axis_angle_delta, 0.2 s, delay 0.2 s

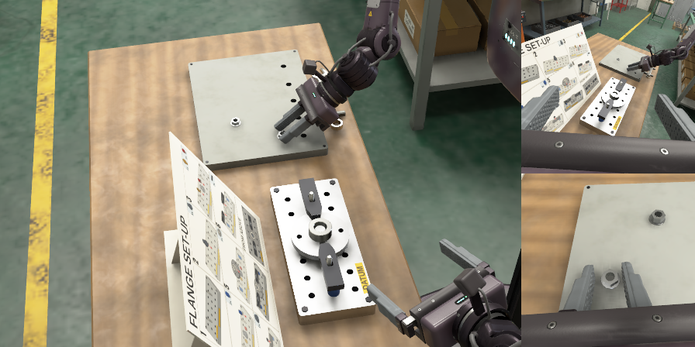R 403 -381 17, 78 -9 -62, -12 -99 0, 30. L 491 271 340, 11 -95 -28, -98 -15 13, 110. Base. Camera 901 826 1208, -24 -66 -71, -93 38 -4

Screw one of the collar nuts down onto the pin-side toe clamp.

right position: 0.0 0.0 0.0; gripper: 0.0
left position: 0.0 0.0 0.0; rotation: 0.99 0.13 -0.10 0.1
base: 0.0 0.0 0.0
